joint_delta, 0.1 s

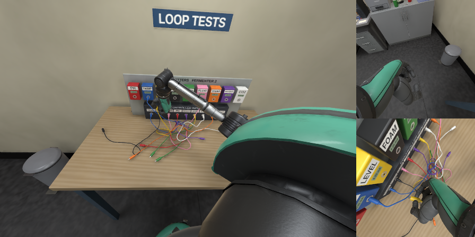R joints 40 49 -23 98 48 -100 157, 558 -345 173, 64 34 -69, -42 -60 -68, 1, tips 17 35 106, 18 57 108, 7 45 62, -10 43 56, -22 42 51. L joints 75 98 -81 113 64 -52 92, 459 463 176, 26 -37 -89, -56 -81 18, 10, tips 17 -30 106, 18 -65 108, 6 -43 74, -10 -40 66, -22 -39 59. Torso joints 295. Base. Head -43 37. Camera 96 -59 560, 54 -54 -64, -68 -73 5

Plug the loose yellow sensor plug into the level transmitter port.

R525476496471461489565499t501508496i501492496m500499500r500500500l501500500 L500500500500500500500499t500500500i500501500m500499500r499500500l500500500 B500500500 E501500
